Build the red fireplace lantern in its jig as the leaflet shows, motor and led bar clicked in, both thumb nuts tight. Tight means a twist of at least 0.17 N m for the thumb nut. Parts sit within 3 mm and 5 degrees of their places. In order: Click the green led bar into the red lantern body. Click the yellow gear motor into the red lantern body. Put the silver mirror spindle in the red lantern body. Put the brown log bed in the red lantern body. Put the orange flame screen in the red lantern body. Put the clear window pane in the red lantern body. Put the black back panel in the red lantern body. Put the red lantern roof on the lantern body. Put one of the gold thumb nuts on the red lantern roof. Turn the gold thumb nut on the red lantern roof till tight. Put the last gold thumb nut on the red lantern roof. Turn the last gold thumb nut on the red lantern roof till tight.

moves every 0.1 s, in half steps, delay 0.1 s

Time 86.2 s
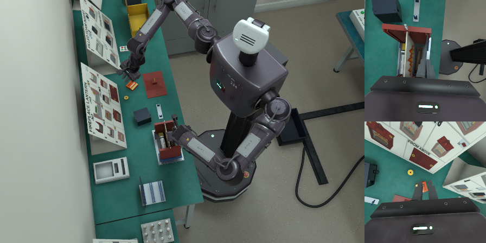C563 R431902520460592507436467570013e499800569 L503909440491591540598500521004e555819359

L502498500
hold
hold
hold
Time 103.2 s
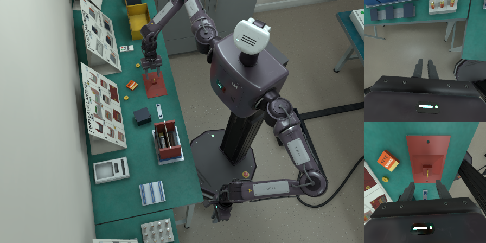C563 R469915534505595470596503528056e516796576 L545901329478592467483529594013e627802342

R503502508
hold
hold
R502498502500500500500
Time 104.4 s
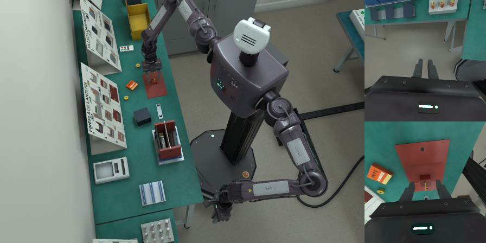C563 R470927536508594467597499522056e505797572 L545901329478592467483529594013e627801342

R502510500
hold
hold
R502498500500500502460
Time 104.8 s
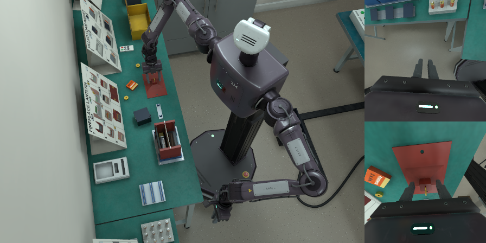C563 R470930536508594467598500522056e501798570 L545901329478592467483529594013e627801342

R502498500500500502460
R502498500500500500460
hold
R502500500500500500460
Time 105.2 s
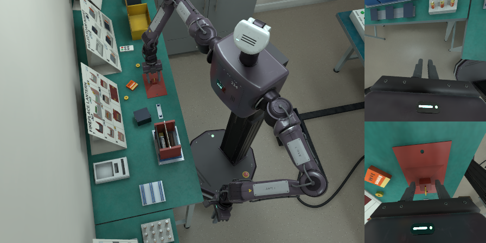C563 R470930536507594467598500522045e501798570 L545901329478592467483529594013e627802342

R502500502500500500463
hold
hold
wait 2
R505480493
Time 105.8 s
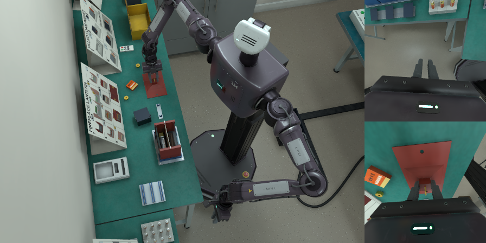C563 R470930536508594467598500522029e501798570 L545901329478592467483529594013e627802342

R507458482e525480512
R510440457e531474513
R516432434e533480514
R520430421
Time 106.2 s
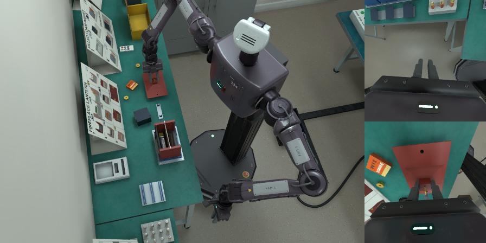C563 R472920529507594467598500522029e506794572 L545901329478592467483529594013e627801342

R519428415
R519430415
R519432415
R521436415
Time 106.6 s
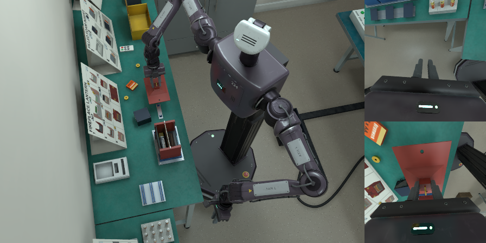C563 R475904510507594467598500522029e512792574 L545901329478592467483529594013e627801342

R521438413e483514495
R522444409e467522488
R521450405
R522460400
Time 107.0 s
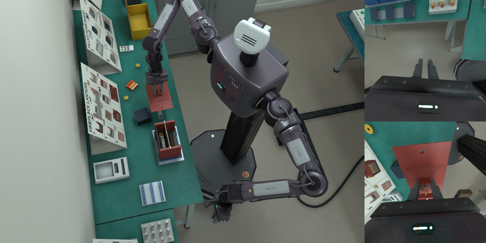C563 R480891490507594467598500522029e508794573 L545901329478592467483529594013e627801342

R522468398
R524476396498502500500
R524482396
R526490396
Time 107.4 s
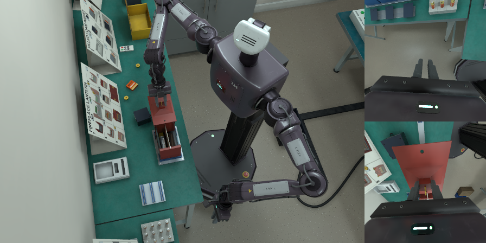C563 R484885467507594467598500521029e491798563 L545901329478592467483529594013e627802342

R526498396
R526506396e421518382
R526510396e435516378
R523512402e452514383
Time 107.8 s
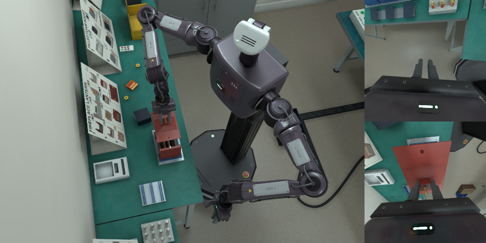C563 R489886443507594467598500521029e471803541 L545901329478592467483529594013e627802342

R523512412
R516510434
R512506457
R507500480
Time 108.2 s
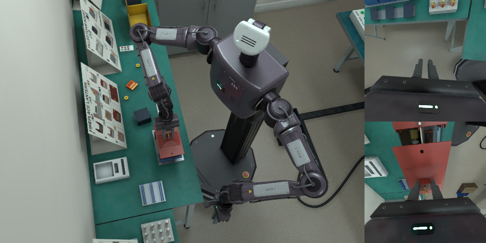C563 R493889425507594467598500521029e463806518 L545902328478592468483529594013e627801342

hold
hold
hold
hold
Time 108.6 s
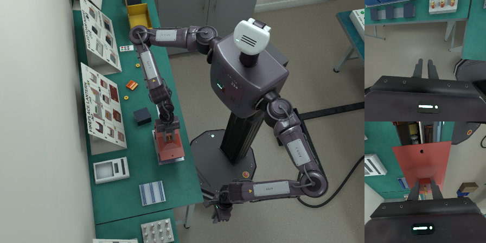C563 R494889424507594466598500521029e463807515 L545901329478592467483529594013e627801342

hold
hold
R496500525
R492500546
R490500555500502500500
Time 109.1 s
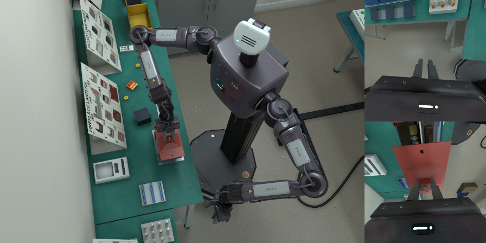C563 R493889425507594467598500521029e463807517 L545902328478592468483529594013e627801342

R490502555
R493508542
R496510525
R498506511
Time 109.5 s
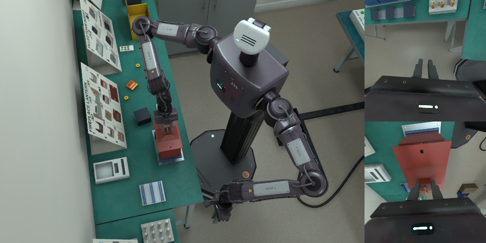C563 R491890436507594466598500520029e466807528 L545901329478592467483529594013e627801342

hold
hold
hold
hold
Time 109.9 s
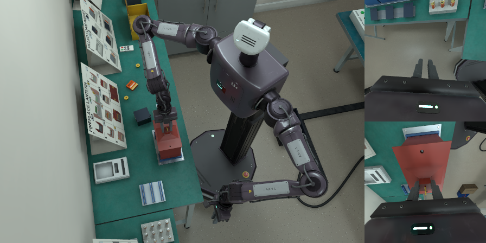C563 R491891437507594467598500520029e466807530 L545901329478592467483529594013e627801342

R501502504
R502506502498500502500
R502508502
R502508502
R500508502
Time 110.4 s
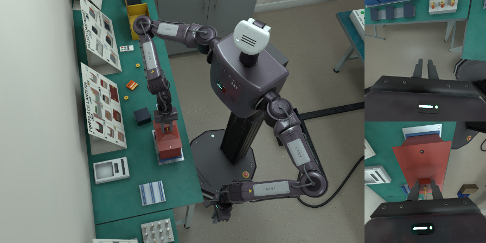C563 R491892437506594466598501520029e467807530 L545901329478592467483529594013e627801342

R500508502
R500508502
R500510502
hold
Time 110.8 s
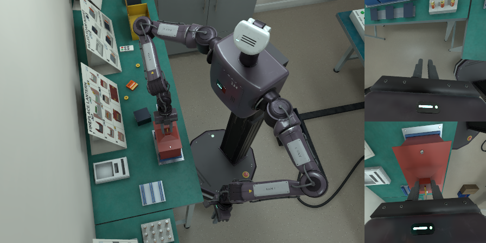C563 R491894437506594466598501520029e467808529 L545901329478592467483529594013e627801342

R503504504
hold
hold
R501502504500500502514
R501500504500500502509
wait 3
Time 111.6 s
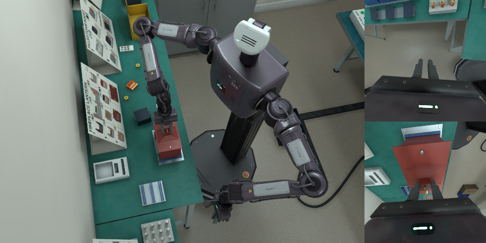C563 R491895437506594466598501520029e467809530 L545901329478592467483529594013e627801342

hold
hold
hold
R502478502
R499458504500498502503
